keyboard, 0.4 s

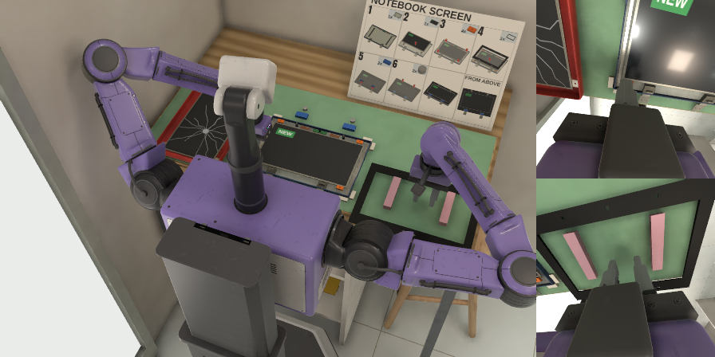R 319 1175 862, -1 100 1, 92 2 -39, 29. L -105 1167 1034, 0 100 0, 92 0 -39, 0. Base. Camera 1228, -5 78 62, 100 6 0

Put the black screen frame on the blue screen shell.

R> d70 f1 s24 L> a3 r2 w7
